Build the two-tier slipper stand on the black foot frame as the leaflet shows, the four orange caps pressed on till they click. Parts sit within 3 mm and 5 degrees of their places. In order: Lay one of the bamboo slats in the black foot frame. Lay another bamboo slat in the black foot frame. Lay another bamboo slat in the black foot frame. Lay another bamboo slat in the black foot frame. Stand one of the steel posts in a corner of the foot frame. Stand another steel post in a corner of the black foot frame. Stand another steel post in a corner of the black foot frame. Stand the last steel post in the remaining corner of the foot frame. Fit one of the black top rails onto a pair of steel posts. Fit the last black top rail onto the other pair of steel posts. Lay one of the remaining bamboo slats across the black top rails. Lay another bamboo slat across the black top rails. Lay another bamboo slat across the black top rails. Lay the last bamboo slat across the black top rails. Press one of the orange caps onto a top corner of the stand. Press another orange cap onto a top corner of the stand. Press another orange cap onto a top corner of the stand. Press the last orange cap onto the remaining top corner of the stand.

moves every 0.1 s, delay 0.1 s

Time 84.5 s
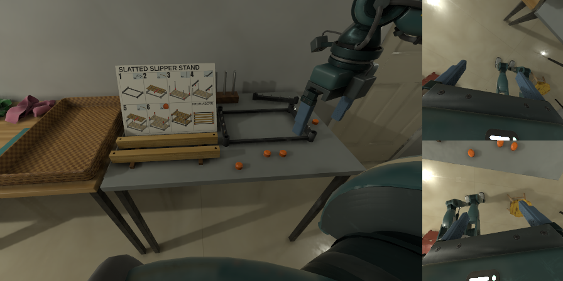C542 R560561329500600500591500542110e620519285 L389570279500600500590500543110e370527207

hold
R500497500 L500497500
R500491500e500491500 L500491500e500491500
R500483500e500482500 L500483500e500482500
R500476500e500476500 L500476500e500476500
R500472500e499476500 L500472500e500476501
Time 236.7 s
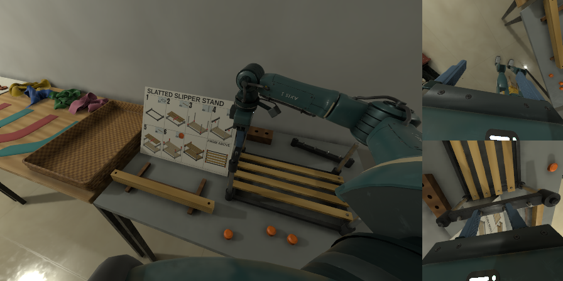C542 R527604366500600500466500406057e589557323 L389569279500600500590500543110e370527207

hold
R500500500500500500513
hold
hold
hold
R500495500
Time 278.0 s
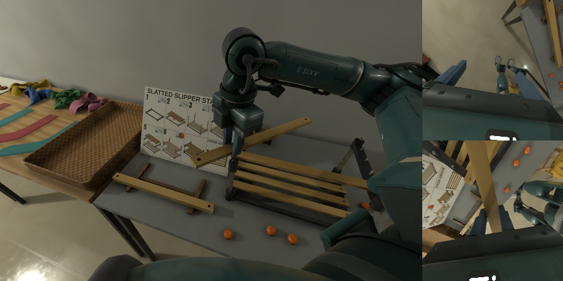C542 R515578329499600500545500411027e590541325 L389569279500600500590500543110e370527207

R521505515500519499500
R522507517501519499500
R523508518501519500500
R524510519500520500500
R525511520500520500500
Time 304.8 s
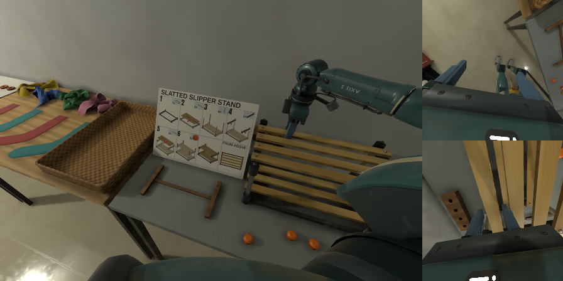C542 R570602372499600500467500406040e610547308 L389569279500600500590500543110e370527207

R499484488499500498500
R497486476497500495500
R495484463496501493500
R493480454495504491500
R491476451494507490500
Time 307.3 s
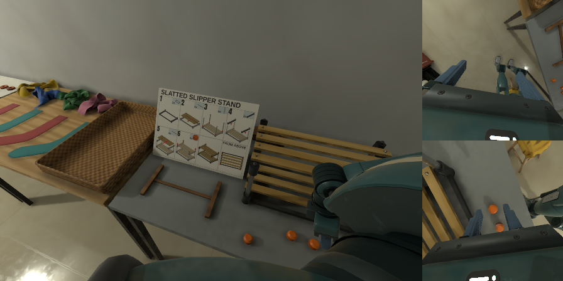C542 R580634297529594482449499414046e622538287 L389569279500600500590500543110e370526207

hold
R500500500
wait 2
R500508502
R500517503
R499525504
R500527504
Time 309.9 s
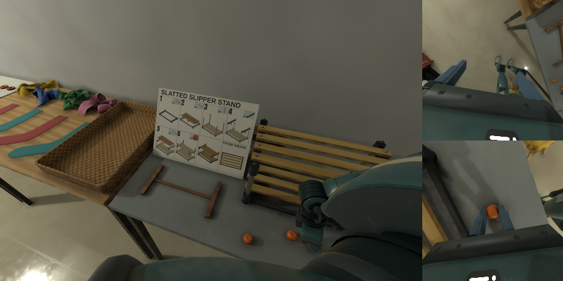C542 R580648299530594482449500414027e618546295 L389569279500600500590500543110e370526207

R516487492
R529487487499499501500
R539483483498497502500e514464462
R543475482497496503500e512458452
R541468485496495503500e508456448
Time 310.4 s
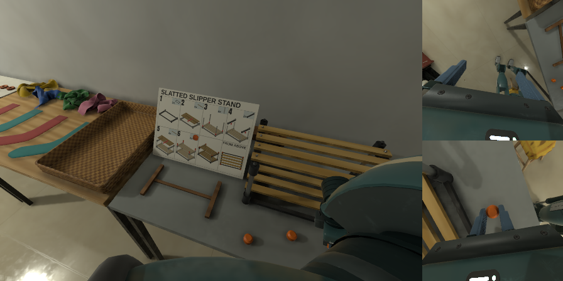C542 R593641293528594481452497412027e624531279 L389569279500600500590500543110e370526207

R534458492495495503500
R524451500496495503500
R514447508496497503500
R507445513
R504445518499503500500e493484475
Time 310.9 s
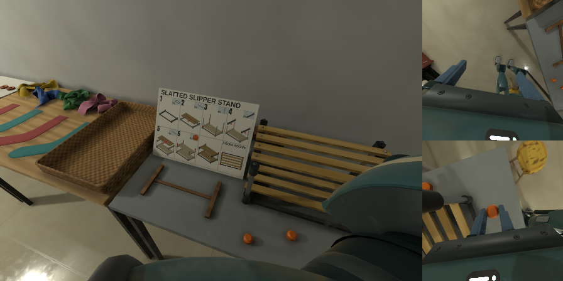C542 R607614293524594476458488410027e622512257 L389569279500600500590500543110e370526207

R505447520500507499500e495492481
R510450521501512497500e497495487
R516454520502516496500e497495491
R521463516503519495500
R525472512504519495500
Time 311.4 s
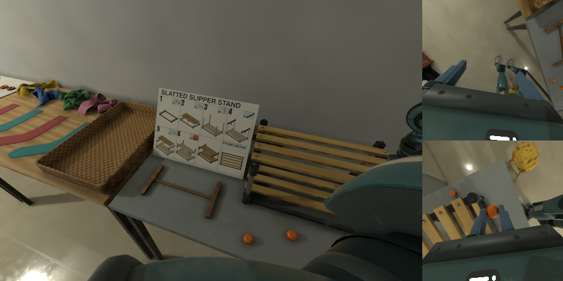C542 R612590301523594474442492419027e620508249 L389569279500600500590500543110e370526207

R525482507504516495500
R522491504503513496500
R515501502501508497500
R508508501501504499500
R502511500
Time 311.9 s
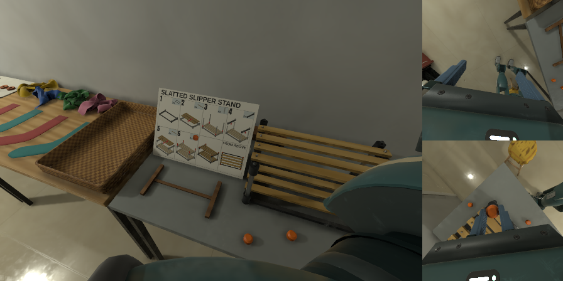C542 R622585304522594474424500435027e619506248 L389569279500600500590500543110e370526207

R500509500
hold
hold
hold
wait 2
R501509499
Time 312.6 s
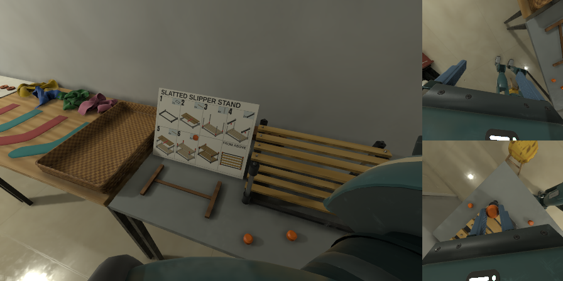C542 R622588304522594474424500435027e619507249 L389569279500600500590500543110e370526207

R502517499
R502521499
R502521500
R502518500
R501514500
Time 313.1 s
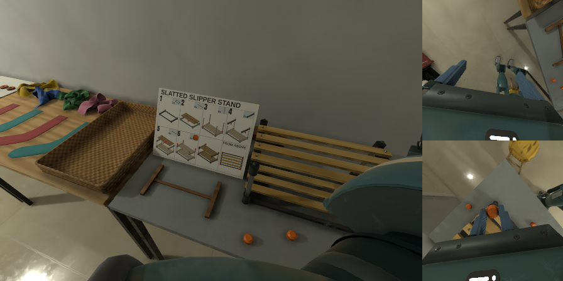C542 R623596303522594474424500435027e621509252 L389569279500600500590500543110e370526207

R500512500
R500512499e503506504
R501511499e502505504
R501514499500500500500e502506505
R501514499
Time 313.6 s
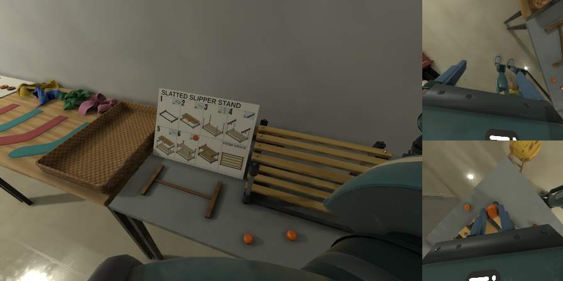C542 R624601303524594474424501435028e622511255 L389570279500600500590500543110e371526207

hold
R499503501
R499498501
R500493501
R500490500
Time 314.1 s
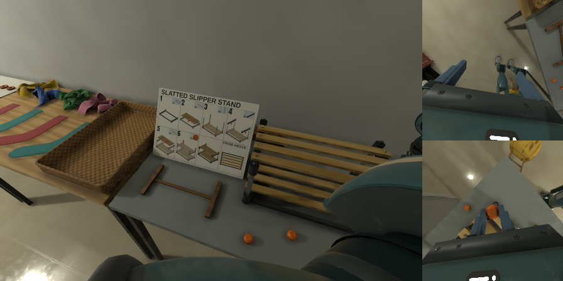C542 R623601303523594474424500435027e621510254 L389569279500600500590500543110e370526207

hold
R500496500
hold
hold
hold
R500503501
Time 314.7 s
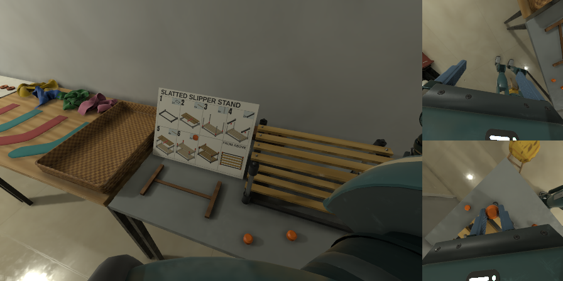C542 R623599303522594473424500435027e621510253 L389569279500600500590500543110e370526207

R500507501501500500515
hold
hold
hold
hold
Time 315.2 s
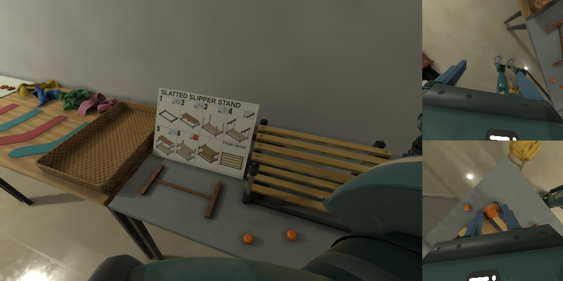C542 R623601303523594474424500435042e621510254 L389569279500600500590500543110e370526207

R500495500
R500488500
R500485500
R500487499499500500478
R502493497
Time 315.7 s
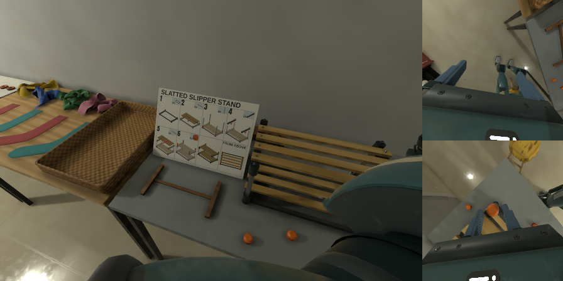C542 R623596303523594474424500435039e620509252 L389569279500600500590500543110e370526207

R505498495
R504500495
hold
hold
R500500501500500500488
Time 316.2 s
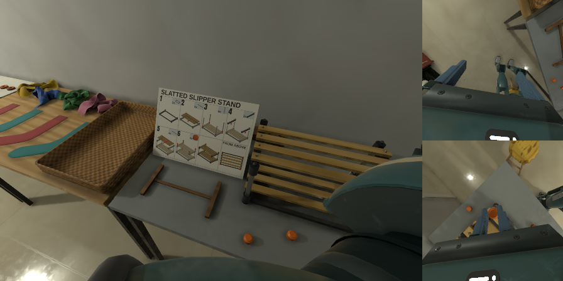C542 R625595302522594473424500435020e620508250 L389569279500600500590500543110e370526207

hold
R500500500
hold
R500501500
R500505500
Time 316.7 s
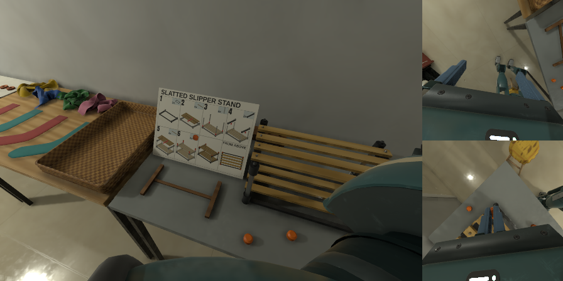C542 R625595302522594473424500435006e620508250 L389569279500600500590500543110e370526207

R500510499
R501513499
R501515498e503506504
R501516499e504508503
R501515499e503506502
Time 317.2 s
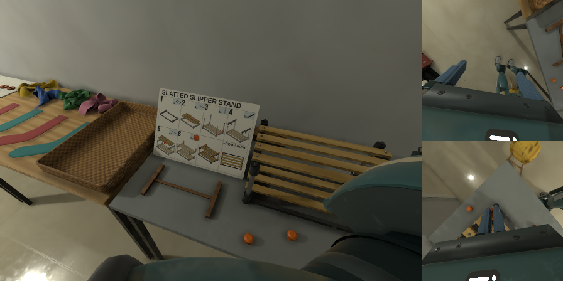C542 R626597302524594474424501435006e622509252 L389570279500600500590499543110e371527208

R500510500
R500504500
R500499500500500501500
R500496500
R500495500
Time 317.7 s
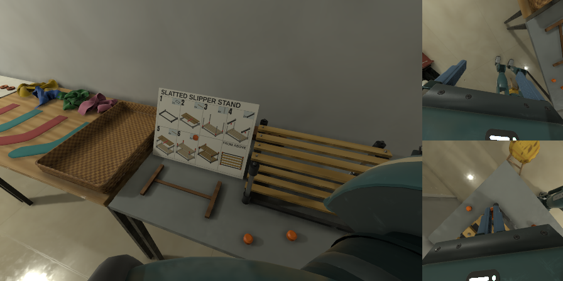C542 R625596302523594474424500435006e620509250 L389569279500600500590500543110e370526207

hold
hold
hold
R500500500500500500536
hold
hold
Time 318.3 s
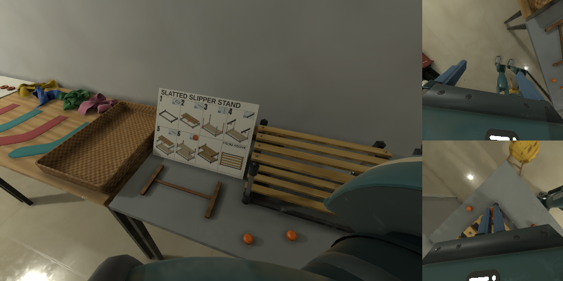C542 R625595302523594474424500435012e620509250 L389569279500600500590500543110e370526207

hold
hold
hold
hold
R497503503
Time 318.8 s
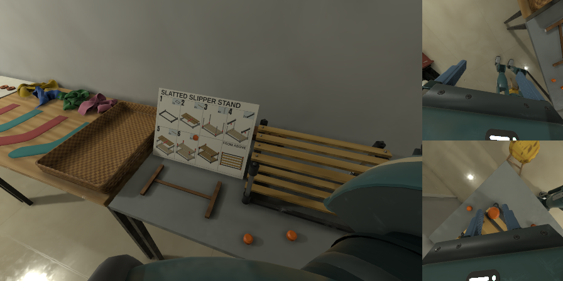C542 R625595302523594474424500435042e620509250 L389569279500600500590500543110e370526207

R495507506
R496512505
R499513502
R500509500
hold
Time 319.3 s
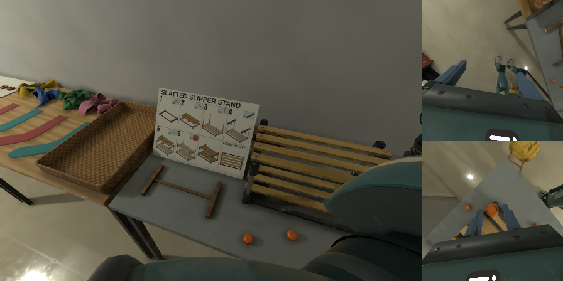C542 R623600303523594474424500435042e621510254 L389569279500600500590500543110e370526207

hold
R500500500500500500474
hold
hold
hold
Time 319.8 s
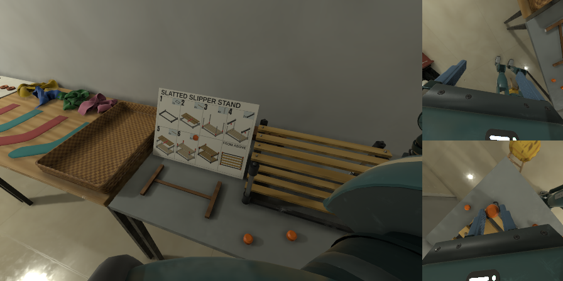C542 R623600303523594474424500435028e621510254 L389569279500600500590500543110e370526207

hold
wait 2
R500497500
R500495500
hold
hold
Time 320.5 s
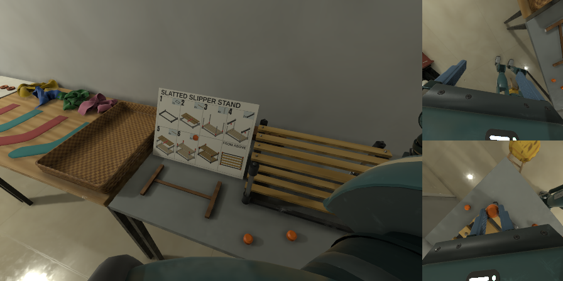C542 R623599303522594473424499435027e621510253 L389569279500600500590500543110e370526207

R500499500
hold
hold
R500501500
R500504500500500500515
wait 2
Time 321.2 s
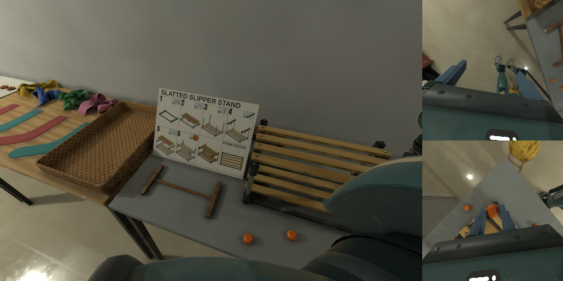C542 R623600303522594473424499435039e621510254 L389569279500600500590500543110e370526207

hold
R500499500
R500492500
R501484500501500500504
R505483501
